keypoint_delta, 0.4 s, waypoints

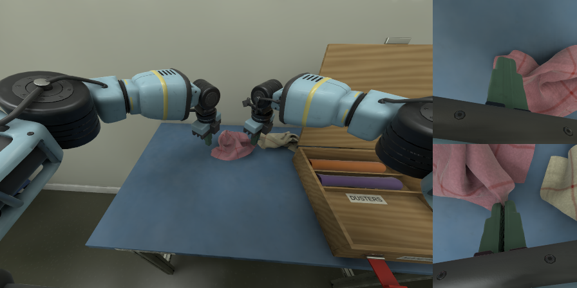R 154 383 442, 2 99 11, 75 -9 66, 2. L -32 383 438, 1 99 11, 58 -9 81, 0. Base. Head 5 42. Camera 450, 0 67 74, 100 0 0

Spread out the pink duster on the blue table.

R497487495505499511499499503 L489486499499499507500500506 B500500500 E500500
